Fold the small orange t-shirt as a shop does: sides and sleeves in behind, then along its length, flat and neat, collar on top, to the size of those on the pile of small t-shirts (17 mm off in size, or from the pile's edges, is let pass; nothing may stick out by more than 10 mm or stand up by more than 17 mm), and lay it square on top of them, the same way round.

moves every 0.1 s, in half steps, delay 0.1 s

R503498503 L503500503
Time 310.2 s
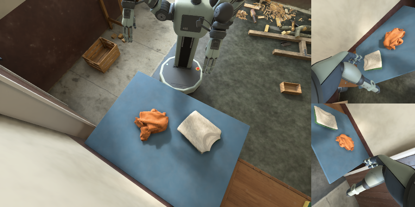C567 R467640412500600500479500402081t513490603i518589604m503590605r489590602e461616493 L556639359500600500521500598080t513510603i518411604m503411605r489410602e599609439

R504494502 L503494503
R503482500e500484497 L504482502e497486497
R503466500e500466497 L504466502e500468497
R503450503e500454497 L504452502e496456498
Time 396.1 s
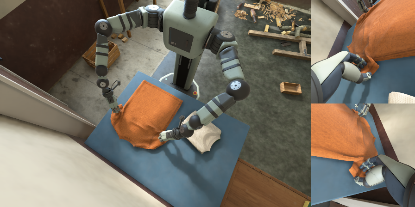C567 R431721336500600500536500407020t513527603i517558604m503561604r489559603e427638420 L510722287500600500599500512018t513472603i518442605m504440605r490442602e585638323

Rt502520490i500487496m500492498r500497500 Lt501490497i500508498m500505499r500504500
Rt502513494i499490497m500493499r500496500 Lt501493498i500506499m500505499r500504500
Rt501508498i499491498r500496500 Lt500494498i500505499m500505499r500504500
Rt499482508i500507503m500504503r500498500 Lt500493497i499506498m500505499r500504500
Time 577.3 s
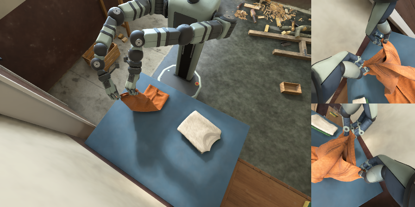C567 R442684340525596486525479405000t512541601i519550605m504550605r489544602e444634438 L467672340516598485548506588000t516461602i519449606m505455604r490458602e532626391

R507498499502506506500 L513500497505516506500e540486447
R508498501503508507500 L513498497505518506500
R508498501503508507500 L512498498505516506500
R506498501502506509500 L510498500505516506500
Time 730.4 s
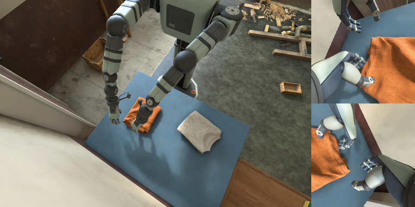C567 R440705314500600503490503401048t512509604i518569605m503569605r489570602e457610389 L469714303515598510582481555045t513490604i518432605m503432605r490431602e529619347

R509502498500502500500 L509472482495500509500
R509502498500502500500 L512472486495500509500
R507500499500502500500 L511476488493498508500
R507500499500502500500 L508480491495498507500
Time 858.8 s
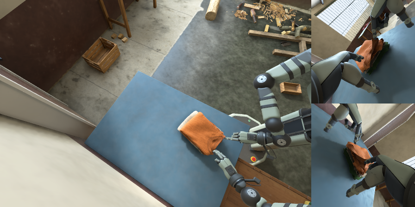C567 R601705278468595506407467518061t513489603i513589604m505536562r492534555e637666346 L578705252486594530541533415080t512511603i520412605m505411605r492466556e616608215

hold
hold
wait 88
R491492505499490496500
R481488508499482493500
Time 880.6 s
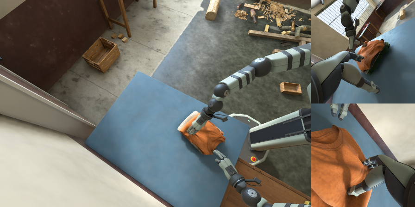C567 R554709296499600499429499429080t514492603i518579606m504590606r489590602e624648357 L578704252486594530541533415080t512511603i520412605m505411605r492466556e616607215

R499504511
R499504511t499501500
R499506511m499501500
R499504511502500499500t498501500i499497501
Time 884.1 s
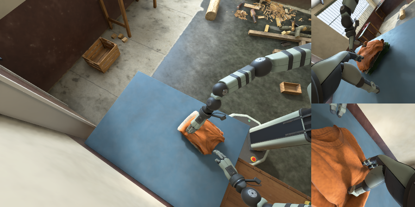C567 R553709297499600499430499428078t514494603i517579607m503589605r489590602e623647356 L578704252486594530541533415080t512511603i520412605m505411605r492466556e616607215

Ri499500499
hold
Ri499501499
Rt499501500m499498500
hold
R506502508i500499500
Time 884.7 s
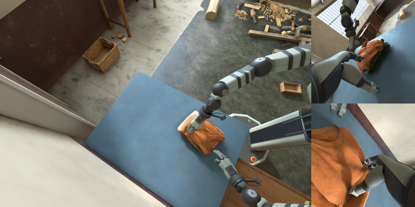C567 R553709298499600499430499428078t514494603i517580606m503590605r489590602e623647356 L578704252486594530541533415080t512511603i520412605m505411605r492466556e616607215

R508502509i500498501
R507500512e501508502
R509498511i500496501
R509498511502500499500m500499501
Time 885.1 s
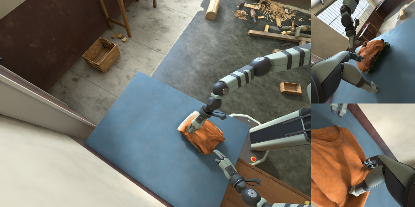C567 R553708298500600499430499429078t513495603i517581606m503589605r489590602e623648357 L578704252486594530541533415080t512511603i520412605m505411605r492466556e616607215

R509494508
R507488505m501499501
R507480502t500499501
R506468501t500496501
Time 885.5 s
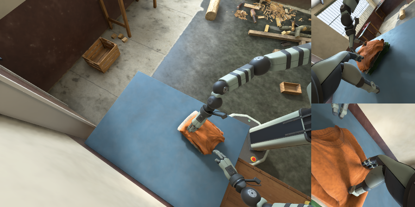C567 R554707299500600500430500428076t513495603i517578606m503589606r489590602e624648359 L578704252486594530541533415080t512511603i520412605m505411605r492466556e616607215

R506460501t500496500i500506499m500501499
R506454501t500496499i500510498
R506458501i500510498
R504464502
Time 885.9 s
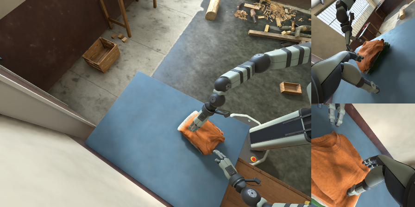C567 R554699299500600500430500428081t513490603i517585605m503589605r489590602e623646361 L578704252486594530541533415080t512511603i520412605m505411605r492466556e616607215

R504470502
R504482502
hold
hold
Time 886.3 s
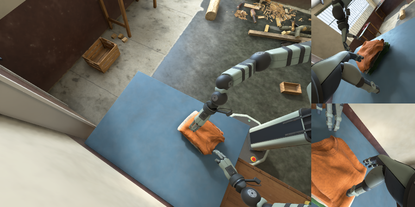C567 R554694299500600500430500428081t513489603i517589604m503589605r489590602e622643362 L578704252486594530541533415080t512511603i520412605m505411605r492466556e616607215

hold
hold
hold
R506498501
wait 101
R513484513495502504500t500502501i500499500m500499500r500498500e508518519 L504478505500496500500t500498501i500501500m500501500
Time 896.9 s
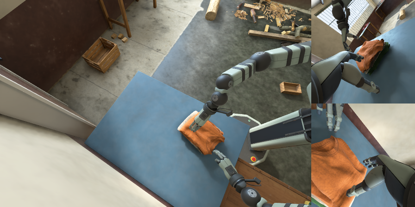C567 R555694299500600500430500428081t513489603i517589604m503589605r489590602e622644362 L578704252486594530541533415080t512511603i520412605m505411605r492466556e616607215

R523468525491506508500t500503501i500497501m500497500r500497500e515530550 L505454509501492502500t500497501i500502500m500503500
R534454539489508512500t500503501i500498501e516520574 L506432513503492503500
R541446544489508512500t500503501i500497501r500498500e516506580 L506422513503492503500t500496501
R542444546490506510500m500498500r500498500e516496577 L504420515504492502500t500496501
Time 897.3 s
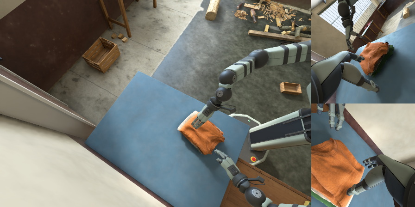C567 R558689303495600495428493431081t513492604i517587605m503587605r489587602e624648371 L578697254484594530544534417080t512508604i520417606m505413605r492466556e618600215

R541448544490506510500t500503500i500499500m500498500r500498500e519496572 L504426515504490502500t500491502i500499500m500504501r500500499
R537458540490506510500t500502500i500500499m500499500r500498500 L503442516503490500500t500498500i500496499m500502500r500500499
R533472538489506509500t500509502i500499500m500497501r500497500 L504460517504492502500t500499500i500500499m500504500r499500500
R525486534490508510500t500501500i501504499m500498500r500498500e530510550 L503478523504490505500r500500501
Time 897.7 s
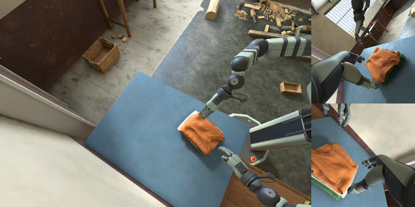C567 R566679312486598489426482436076t513495604i517582606m503585605r490585602e629648387 L578682257481593531549537421073t512502605i520416606m505416606r492466555e623587216

R519496531492510512500t500501500i501503499m500497500r500498500e531514545 L503492526505488506500i500503500
R518502529494512512500e533520538 L501500530506486508500t500493501m500503500r500500499
R515504529494512512500t500500499i500500499m500498500r500498500 L501504533506486508500t501484501i500505501m500507500r500500497
R513504528493512513500i500502499 L499502540508486509500t500500499i500501500m501501500r500501500
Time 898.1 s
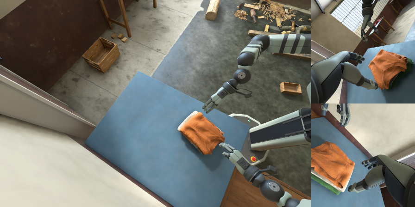C567 R570677318477596485423473442071t513498605i518581607m503582605r490582602e636651397 L578679262475591533554541427071t512502605i519418606m505419605r492466556e624586216

R513508528493512513500t500501500i500503498m500498500r500498500 L497504544506486508500t500496500i500503500m500504500r501500500
R513508528493512513500t500503500i500505498m500499500 L495504548506486508500t500507499i500500499m500498500r500500502
R511508530493512513500t500513501i500501500m500496500r500498500 L493504549506486508500t500504499i500498499m500499500
R508508529493512513500t500501500i500507498m500499500e543526522 L493506552508486509500t500503500i500498500m500499500
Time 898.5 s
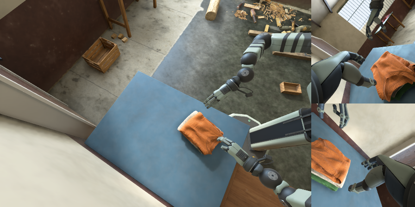C567 R571678324467593483422463450069t513499604i518579607m503580605r490580602e644656403 L577680270466588534558548435061t513496605i519422606m505423605r492466555e621590217

R507508528494512512500t500499500i500503498m500498500r500498500e543526519 L493506555508486509500t500501500i500501500m500501500
R507510525494512512500 L491506553506486508500t500497500m500502500r500500499
R507510525494512515500t500499500i500499499m500498500 L491506553506486508500t500489500i500506500m500505499r500500498
R506512526494512515500i500497499m500499500r500499500 L491508553506486508500t500500499i500501500m500501500r500499500
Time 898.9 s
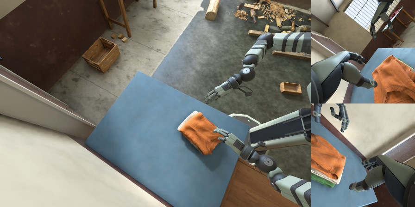C567 R572680329457589482421454459065t513502605i517580607m504578605r490578602e653660408 L574682281458584534562554443064t513499605i519422606m505422605r492466556e615598220

R504510525493514513500t500507500i500503499m500498500 L491506553508488509500t500496500i500503500m500503500r500499500
R505508522493514513500t501521499i500497501m500494500 L490506552508488509500t500504500i501500500m500499501r500500501
R504510520493512513500t500501500i500505499m500498500r500498500 L491506549508486509500t500501500i500501500m500501500
R504510520494512515500i500500499 L492506548506486508500t500502500
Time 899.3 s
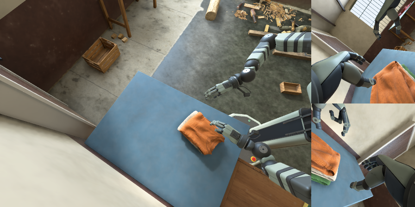C567 R573682334447583482423444469056t513509605i517580607m504575605r490578602e660664410 L572683292450580534563560452057t513494605i520425606m505425605r492466555e610607227

R504508520496512514500t499491500i500495498m500501500r500497500 L495506545506486508500t500500499i500501500e484554534
R504506515493512513500 L496504539508486509500t500497500m500502500e489564524
R503506513493514513500t500500499i500503499m500499500 L498504535509486508500t500490500i500505500m500505500r500500498e497570515
R504506512493514513500i500503500 L495502529508486509500t500499500i500502500m500501500r500501500e500566516
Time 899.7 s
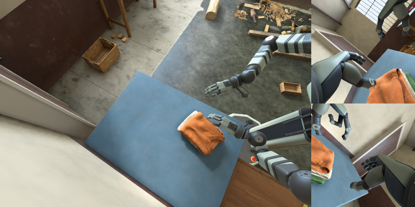C567 R572684338438577483427436478057t512505605i517575605m504574605r490575602e665668409 L570684301442575532564566462057t513495604i520425606m505426605r492466556e607619233

R505502509496512514500i500498500 L498502522506486508500t500502500r500500501e501558520
R505504506t500503500m500499500 L502504512504492505500i500499500r500500501
Rt500500501i500496500
Rt500499500 L503498500
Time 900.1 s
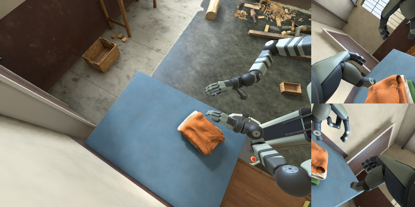C567 R573685341431571486431429486055t513506604i517575605m504573605r490574602e668672406 L568685306436571530564570470053t512494605i520428606m505427605r492466556e607631237

hold
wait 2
R500498497 L503500497
hold
hold
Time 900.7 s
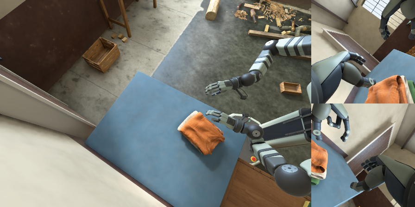C567 R573685341431571486431429486055t513505604i517573605m504573605r490574602e668672406 L568685306436571530564571470054t512494605i520427606m505427605r492466556e607631237

R503498497
hold
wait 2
B500498503
B500494506
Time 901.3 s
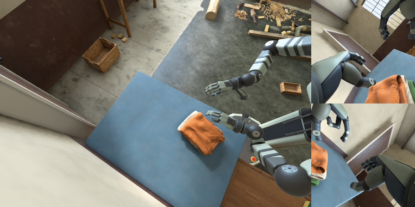C567 R573685340431571486431429486055t512505604i517573605m504573605r490574602e668672406 L568685306436571530564571470054t512494605i520427606m505427605r492466556e607631237

B501490509
R503500503 L504498502 B501487512
B501484516
B501480519
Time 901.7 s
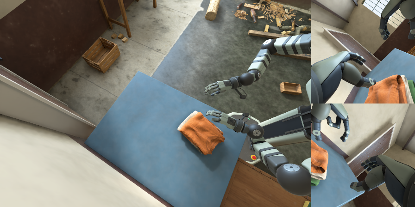C567 R572685341431571484431429484055t512505604i517573605m504573605r490574602e666672408 L569685306435571528565571472054t512494605i520427606m505427605r492466556e609631238

B502477522
B502474525
B503472528
B503468530
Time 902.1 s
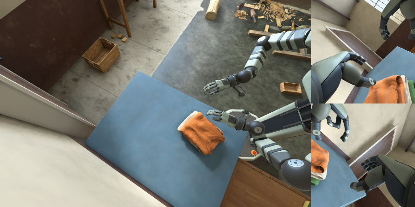C567 R570685342433571479432429479055t512505604i517573605m504573605r490574602e660672415 L569685307433571524567571476054t512494605i520427606m505427605r492466556e614631241

B503465533
B503463536
B504460539
B505457542
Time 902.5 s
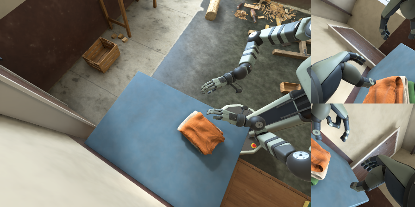C567 R567685344435571473435429472055t513505604i517573605m504573605r490574602e650672425 L570685309431571517569571483054t512494605i520427606m505427605r492466556e621631247

B505453545
B505452547
B505448550
B506446552
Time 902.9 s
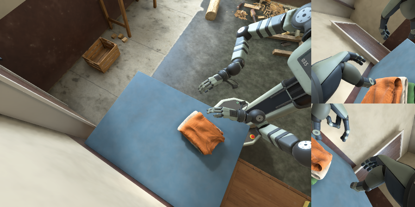C567 R564685345439571465439429464055t512505604i517573605m504573605r490574602e635672436 L571685311430571508570571492054t512494605i520427606m505427605r492466556e629631256

B506445554
B507443556
B507439559
B507437560
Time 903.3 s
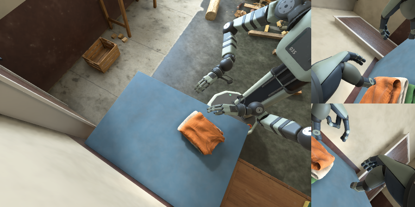C567 R559685346445571455445429455055t512505604i517573605m504573605r490574602e615672447 L572685313429571496571571504054t512494605i520427606m505427605r492466556e637631269

B507437561
B508435564
B509433565
B509432566
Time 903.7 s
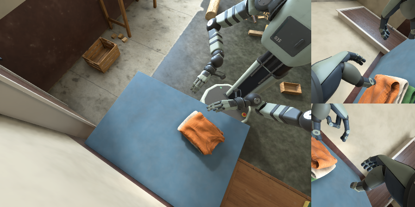C567 R553685347454571446455429446055t512505604i517573605m504573605r490574602e591672456 L572685317431571484569571516054t512494605i520427606m505427605r492466556e644631284

B509430568
B509429569
B509427571
B509428570
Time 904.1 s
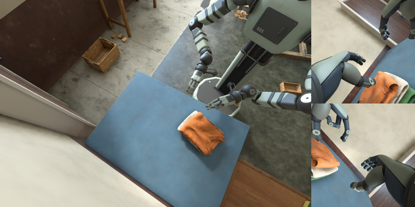C567 R547685346466571438466429438055t513505604i517573605m504573605r490574602e562672461 L571685320436571470564571530054t512494605i520427606m505427605r492466556e648631303

B509426572
B510425573
B510425573
B510424574
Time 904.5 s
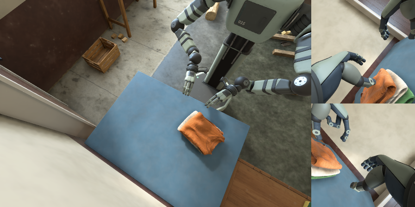C567 R541685344480571432480429432055t512505604i517573605m504573605r490574602e532672459 L569685324443571458557571542054t512494605i520427606m505427605r492466556e649631322

B510425573
B510424574
B510424574
B509425573
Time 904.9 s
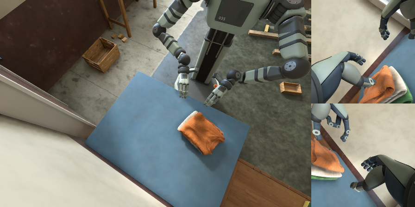C567 R535685340495571430495429429055t513505604i517573605m504573605r490574602e502672451 L567685327454571446546571553054t512494605i520427606m505427605r492466556e645631342

B510425573
B510425573
B510426572
B509427571
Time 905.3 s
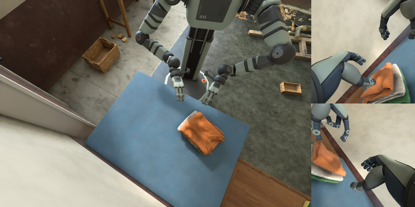C567 R530685336509571430510429430055t513505604i517573605m504573605r490574602e474672437 L564685329466571438534571562054t512494605i520427606m505427605r492466556e637631361

B509428570
B509430569
B509431568
B508431567
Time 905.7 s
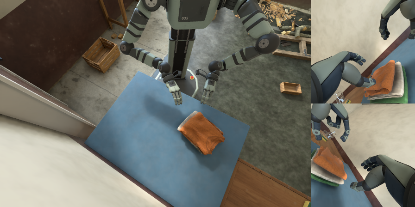C567 R526685330523571433524429433055t512505604i517573605m504573605r490574602e451672419 L561685331479571432521571568054t512494605i520427606m505427605r492466556e626631377

B508433565
B508435563
B508436562
B507438560
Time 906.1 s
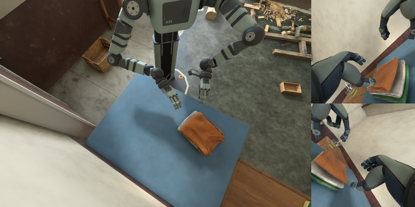C567 R524685325536571439536429439055t512505604i517573605m504573605r490574602e433672397 L558685332492571430508571570054t512494605i520427606m505427605r492466556e613631390

B507440558
B506442557
B506444555
B506446552
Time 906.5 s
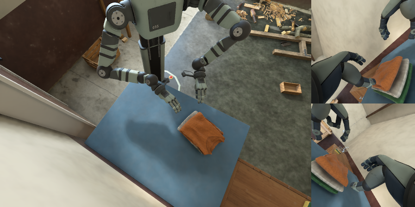C567 R523685320545571446546429446055t512505604i517573605m504573605r490574602e421672376 L555685333504571429496571571054t512494605i520427606m505427605r492466556e600631399

B506449549
B505451548
B504454545
B504457542
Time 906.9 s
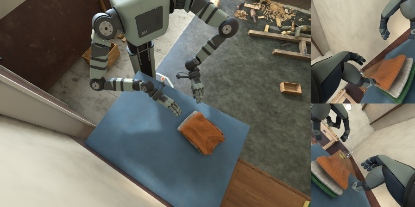C567 R522685315553571453553429453055t512505604i517573605m504573605r490574602e414672356 L553685333514571431486571569054t512494605i520427606m505427605r492466556e587631404

B504459539
B504462536
B503465534
B503468531
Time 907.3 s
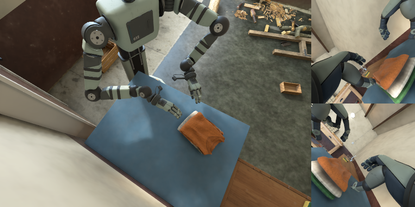C567 R522685312557571459558429459055t513505604i517573605m504573605r490574602e410672339 L551685333522571433478571567054t512494605i520427606m505427605r492466556e576631408

B503472527
B502475524
B502477522
B501481519
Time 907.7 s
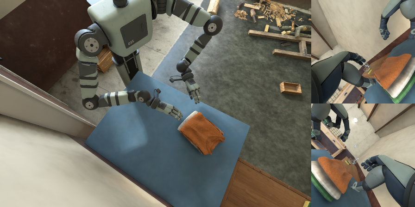C567 R523685309560571464561429464055t513505604i517573605m504573605r490574602e408672327 L549685332527571435473571565054t512494605i520427606m505427605r492466556e569631409

B501484516
B501487513
B501490509
B501494506
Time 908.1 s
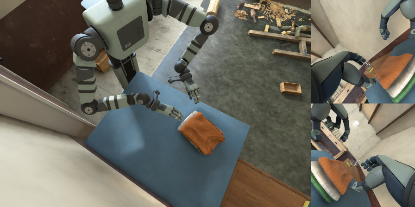C567 R523685308562571466562429466055t512505604i517573605m504573605r490574602e408672320 L549685332530571436470571564054t512494605i520427606m505427605r492466556e564631410

hold
hold
hold
hold
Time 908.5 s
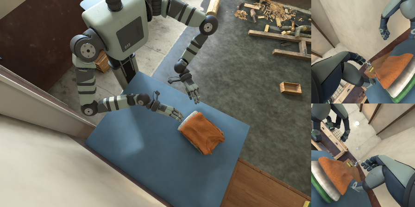C567 R523685308562571467563429467055t512505604i517573605m504573605r490574602e408672319 L549685332530571436470571564054t512494605i520427606m505427605r492466556e563631410

hold
hold
R501506502499500498500t500501500i500499500m500499500r500498500 L496506498497500500500t500499500
R504512502496500495500t500502500i500498500m500498500 L493514495495500497500t500493500i500502500m500503500r500500499e493534501
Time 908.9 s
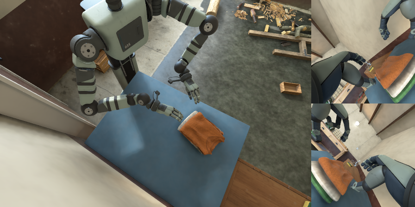C567 R523685308562571467563429467055t512505604i517573605m504573605r490574602e408672319 L549685332530571436470571564054t512494605i520427606m505427605r492466556e563631410

R507520502497500493500t500505500i500498500m500499500r500498500 L491522489495500497500t500499500i500501500m500501500r500500499e490548503
R507524502497500493500t501512500i500494500m500497500r500497500 L490526488493498498500t500496500i500502500m500502500e488554507
R510526502498500494500t500502500i500499500m500499500 L489528486493498498500t501487499i500507500m500507499r500500499e484554505
R510528502496500495500t500508500i500495500m500496500r500497500 L489528486492500496500t500499500i500502500m500503500r500500501e482554507
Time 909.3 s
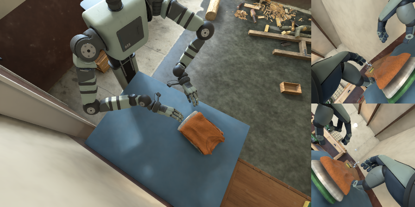C567 R525690308565567465559426468045t513513604i517569605m504571605r490571602e409674321 L547690329532567433470574561048t513490605i520429606m505429605r492466555e561639410

R508530501495500494500t499497500i501500500m500498500 L490530485493500495500t500498500i500502500m500503500r500500501e482552507
R508528501497500493500t500498500i500499500 L492530486495500497500t500505500m500500501e479550506
R510524500498500494500m500499500r500499500 L493526488493500498500t500503500e481540505
R510522500498500494500t500499500 L495524491493500498500t500502500e480536504
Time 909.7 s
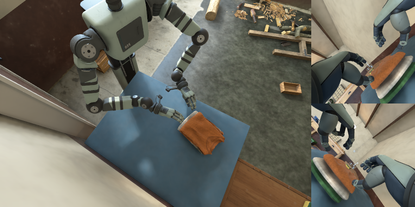C567 R528696308568563464556423470044t513512604i518568605m504568605r490569602e412677324 L546697326534564431472577557042t513487605i520432606m505433605r492466556e557650412

R509518495496500495500 L499520493e485528504
R508516494 L503516495e489520506
R509514492499500498500 L507514492499500498500e491518505
R509514492r500499500 L508514494496500498500i500501500e491516505
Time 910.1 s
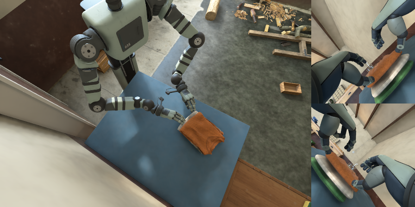C567 R530700306570561463554421471044t513511604i517568605m504568605r490568602e414679326 L546701324535562429473579555043t513489605i520432606m505433606r492466556e554656413

R508512491499500498500i500499500m500499500 L509514492e491514502
R508510491 L509512492
R507510492499500498500 L508510491499500498500
R507510492499500498500 L508508491t500499500
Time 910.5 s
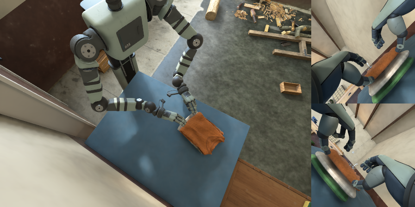C567 R532703304570560462553420472043t513511604i517567605m504567605r490568602e417679326 L549704322535560428474580554043t513489605i520433606m505433606r492466556e553659413

R505508493499500498500t500501500 L508508494
R503506495499500498500 L506506498497500500500
R502504499 L503504500
hold
